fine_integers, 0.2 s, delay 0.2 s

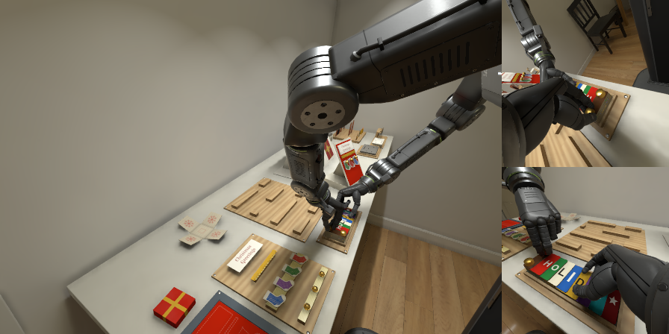R 320 -119 835, -9 64 -77, 99 16 2, 14, tips 14 20 104, 13 58 105, 5 36 62, -8 34 55, -17 33 50. L 337 -6 848, -2 -3 -100, 47 88 -4, 7, tips 15 -28 104, 20 -47 106, 6 -49 105, -9 -35 47, -18 -35 43. Base. Camera 236 597 1296, 49 -76 -42, -84 -55 2
31977,-11879,83451,-16461,-19510,-6258,1439,1402,2033,10439,1305,5817,10530,544,3649,6246,-820,3352,5542,-1748,3273,5030,33745,-602,84838,-7534,-30402,554,730,1543,-2798,10411,2043,-4718,10608,554,-4858,10547,-854,-3498,4731,-1843,-3517,4255,0,0,0

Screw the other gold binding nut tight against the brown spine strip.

31934,-11917,82963,-16504,-19583,-6256,1800,210,1608,10373,1238,5882,10486,489,3648,6256,-823,3351,5571,-1722,3275,5047,33849,-677,84814,1203,-31352,554,1272,1647,-2479,10341,1983,-5020,10555,544,-5108,10575,-761,-3487,4746,-1832,-3420,4266,7,-1,0
